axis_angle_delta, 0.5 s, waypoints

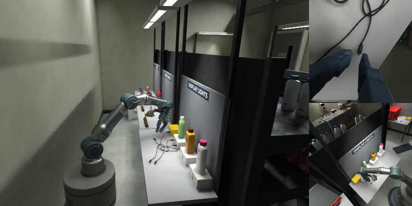R 600 -112 83, -31 16 -94, -83 44 35, 19. Base. Camera -543 -1043 776, 73 62 -29, 65 -76 2

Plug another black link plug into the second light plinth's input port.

position: -3.7 0.3 -6.6; rotation: 0.06 0.06 1.00 5.2
base: 0.0 0.0 0.0
